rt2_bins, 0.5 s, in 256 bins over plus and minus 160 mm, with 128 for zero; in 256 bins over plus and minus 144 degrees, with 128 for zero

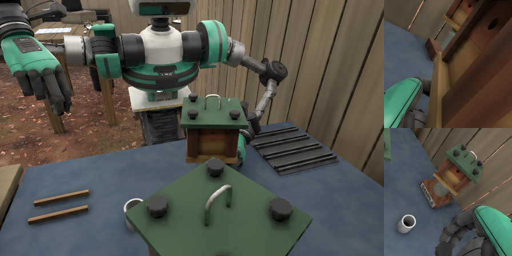R 495 -302 306, 1 0 -100, 85 53 1, 19, tips 15 29 124, 24 63 126, 6 63 125, -10 42 56, -22 41 51. L 474 63 57, -1 -95 -30, -100 1 0, 78, tips 15 2 124, 24 -91 125, 6 -91 126, -10 -43 56, -22 -42 51. Base. Camera 994 -168 513, -82 26 -51, 30 95 0

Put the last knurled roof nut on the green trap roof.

0 101 197 160 128 128 152 244 128 128 128 128 128 128 128 128 128 128 129 127 128 129 128 128 128 128 128 128 128 86 127 128 128 128 128 128 129 128 127 128 128 128 128 128 128 128 128 128
